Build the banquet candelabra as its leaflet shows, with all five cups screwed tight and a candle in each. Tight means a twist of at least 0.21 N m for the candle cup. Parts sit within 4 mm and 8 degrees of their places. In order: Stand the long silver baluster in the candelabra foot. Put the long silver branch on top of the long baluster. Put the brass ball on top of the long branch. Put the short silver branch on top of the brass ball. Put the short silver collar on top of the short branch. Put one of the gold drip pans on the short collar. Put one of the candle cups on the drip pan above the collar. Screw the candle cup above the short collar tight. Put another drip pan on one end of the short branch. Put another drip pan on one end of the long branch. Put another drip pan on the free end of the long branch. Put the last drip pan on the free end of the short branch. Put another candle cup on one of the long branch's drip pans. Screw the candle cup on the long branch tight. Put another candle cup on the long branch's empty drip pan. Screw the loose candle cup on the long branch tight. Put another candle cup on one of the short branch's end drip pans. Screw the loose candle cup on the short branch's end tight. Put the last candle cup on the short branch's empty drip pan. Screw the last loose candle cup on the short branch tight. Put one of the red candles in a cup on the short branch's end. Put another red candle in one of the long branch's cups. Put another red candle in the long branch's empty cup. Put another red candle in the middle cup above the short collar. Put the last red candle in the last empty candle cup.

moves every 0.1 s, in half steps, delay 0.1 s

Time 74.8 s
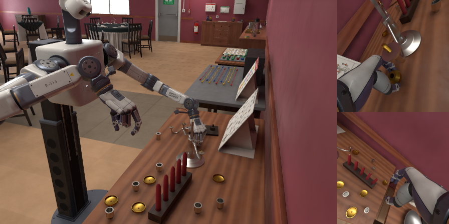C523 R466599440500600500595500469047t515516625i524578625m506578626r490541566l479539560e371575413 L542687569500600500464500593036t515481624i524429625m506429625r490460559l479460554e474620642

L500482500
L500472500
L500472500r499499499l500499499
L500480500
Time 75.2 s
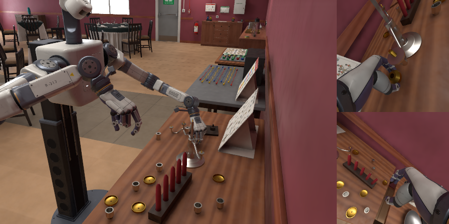C523 R466599440500600500595500469047t515516625i524578625m506578626r490541566l479539560e371575413 L542682569500600500464500593036t515481625i524429625m506429625r490459557l479459552e474619643

Lt501487498i499507499m500505499r500499499l500499499
Lt501486497m500506498r500498499
Lt501485497i499508498
hold
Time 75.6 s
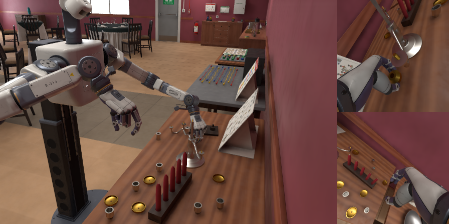C523 R466599440500600500595500469047t515516625i524578625m506578626r490541566l479539560e371575413 L542681569500600500464500593036t515480624i524429626m507429625r490457556l478458551e474618644

L501490498
L499476497
L499456497
L497440493
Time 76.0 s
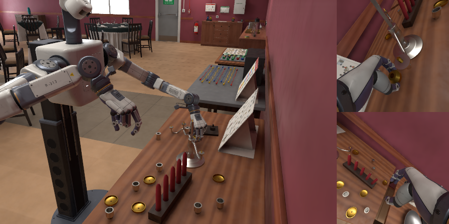C523 R467599440500600500595500469047t515516625i524578625m506578626r490541566l479539560e371575413 L542677569500600500464500593036t515480624i524429625m507429625r490457556l478458551e475617645

L496424485
L492410476
L490402467
L489398459e526468493
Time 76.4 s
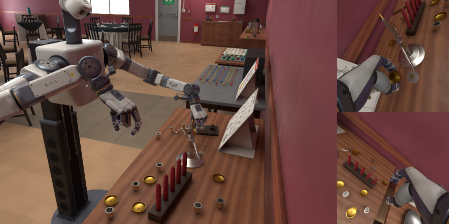C523 R466599440500600500595500469047t515516625i524578625m506578626r490541566l479539560e371575413 L541659564500600500464500593036t515480624i524429625m507429625r490457556l478458551e478612646

L488400453e530468487
L485404450
L484406444
L484408441
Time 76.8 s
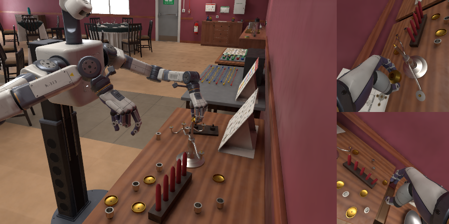C523 R466599440500600500595500469047t515516625i524578625m506578626r490541566l479539560e371575413 L538639554500600500464500593036t515480624i524429625m507429625r490457556l478458551e484606642

L482414440
L483418438
L483428438
L485442447
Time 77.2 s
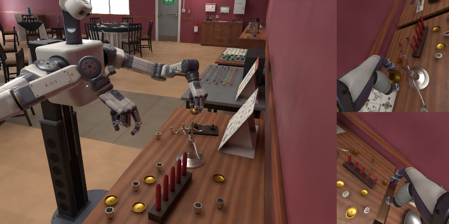C523 R466599440500600500595500468047t515516625i524578625m506578626r490541566l479539560e371575413 L535622541500600500464500593036t515480624i524429625m507429625r490457556l478458551e491601632

L487460455
L490476465
L494496477
L498512489
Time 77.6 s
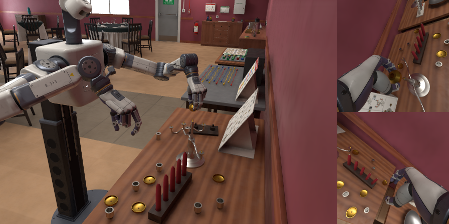C523 R466599440500600500595500469047t515516625i524578625m506578626r490541566l479539560e371575413 L533616533500600500464500593036t515480624i524429625m507429625r490457556l478458551e494599625

L499518497
hold
hold
hold
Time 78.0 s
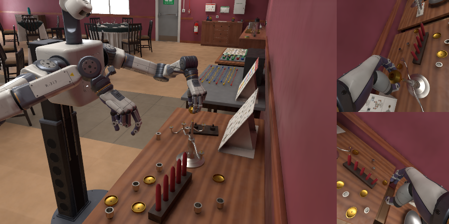C523 R466599440500600500595500469047t515516625i524578625m506578626r490541566l479539560e371575413 L532619533500600500464500593036t515480624i524429625m507429625r490457556l478458551e493600625

L500510500
L500524500
L500536500
L500536500
L499530502
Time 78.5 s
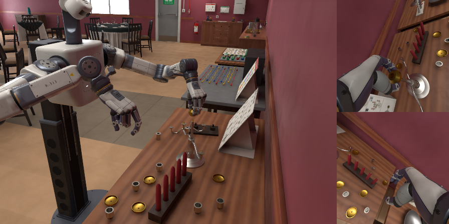C523 R466599440500600500595500469047t515516625i524578625m506578626r490541566l479539560e371575413 L532624533500600500464500593036t515480624i524429625m507429625r490457556l478458551e492603626

L500522500
L500518500
L500514500
L500514500
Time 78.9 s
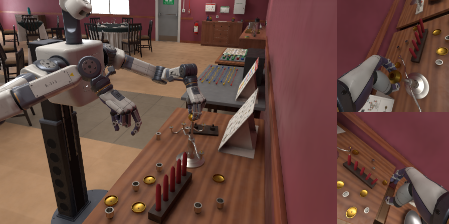C523 R466599440500600500595500469047t515516625i524578625m506578626r490541566l479539560e371575413 L532629533500600500464500593036t515480624i524429625m507429625r490457556l478458551e491605626

L500514500
L500514500
L500514500
hold
